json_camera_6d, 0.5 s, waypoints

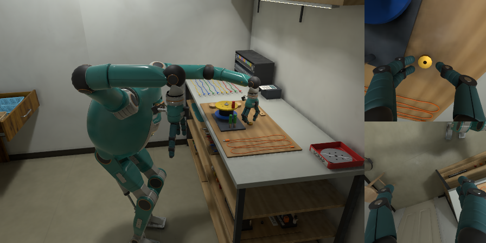R -19 70 955, 2 89 45, 21 -44 87, 126, tips 0 -75 146, 12 74 147, -12 74 147. L 413 -9 1657, 3 90 44, 87 -24 43, 42, tips 0 30 146, 12 -29 146, -12 -29 146. Base. Camera 785, -2 -89 -45
{"right": {"position": [-0.019, 0.070, 0.955], "rotation": [-0.978, -0.072, 0.196, 0.208, -0.442, 0.873], "gripper": 0.126, "thumb": [0.000, -0.075, 0.146], "index": [0.012, 0.074, 0.147], "middle": [-0.012, 0.074, 0.147]}, "left": {"position": [0.413, -0.009, 1.657], "rotation": [-0.491, -0.373, 0.787, 0.870, -0.241, 0.429], "gripper": 0.042, "thumb": [0.000, 0.030, 0.146], "index": [0.012, -0.029, 0.146], "middle": [-0.012, -0.029, 0.146]}, "base": [0.000, 0.000, 0.000]}

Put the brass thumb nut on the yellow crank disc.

{"right": {"position": [-0.019, 0.070, 0.955], "rotation": [-0.978, -0.072, 0.196, 0.208, -0.442, 0.873], "gripper": 0.126, "thumb": [0.000, -0.075, 0.146], "index": [0.012, 0.074, 0.147], "middle": [-0.012, 0.074, 0.147]}, "left": {"position": [0.413, 0.007, 1.665], "rotation": [-0.496, -0.368, 0.786, 0.868, -0.242, 0.434], "gripper": 0.042, "thumb": [0.000, 0.030, 0.146], "index": [0.012, -0.029, 0.146], "middle": [-0.012, -0.029, 0.146]}, "base": [0.000, 0.000, 0.000]}
